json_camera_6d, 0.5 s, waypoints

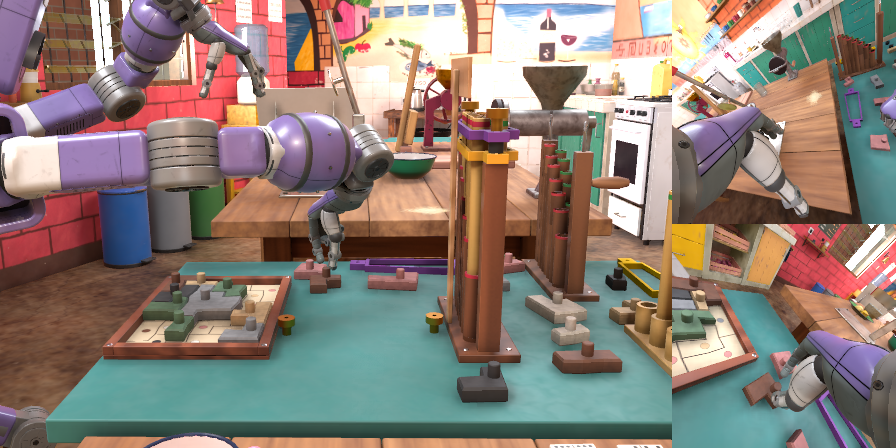R -17 61 1150, 1 97 23, -51 -19 84, 14, tips 15 26 125, 15 67 125, 6 43 74, -10 40 66. L -205 -264 1308, 1 97 22, -88 12 -45, 96, tips 15 12 123, 21 -106 124, 4 -106 125, -13 -107 122. Base. Camera 1128, -1 -97 -22
{"right": {"position": [-0.017, 0.061, 1.150], "rotation": [-0.860, 0.125, -0.495, -0.510, -0.191, 0.839], "gripper": 0.014, "thumb": [0.015, 0.026, 0.125], "index": [0.015, 0.067, 0.125], "middle": [0.006, 0.043, 0.074], "ring": [-0.010, 0.040, 0.066]}, "left": {"position": [-0.205, -0.264, 1.308], "rotation": [0.468, 0.191, -0.863, -0.884, 0.115, -0.453], "gripper": 0.096, "thumb": [0.015, 0.012, 0.123], "index": [0.021, -0.106, 0.124], "middle": [0.004, -0.106, 0.125], "ring": [-0.013, -0.107, 0.122]}, "base": [0.000, 0.000, 0.000]}

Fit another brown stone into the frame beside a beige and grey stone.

{"right": {"position": [-0.017, 0.076, 1.154], "rotation": [-0.861, 0.125, -0.494, -0.509, -0.190, 0.839], "gripper": 0.013, "thumb": [0.015, 0.028, 0.125], "index": [0.015, 0.067, 0.125], "middle": [0.006, 0.044, 0.074], "ring": [-0.010, 0.040, 0.065]}, "left": {"position": [-0.205, -0.263, 1.308], "rotation": [0.468, 0.192, -0.863, -0.884, 0.115, -0.453], "gripper": 0.096, "thumb": [0.015, 0.012, 0.123], "index": [0.021, -0.106, 0.124], "middle": [0.004, -0.106, 0.125], "ring": [-0.013, -0.107, 0.122]}, "base": [0.000, 0.000, 0.000]}
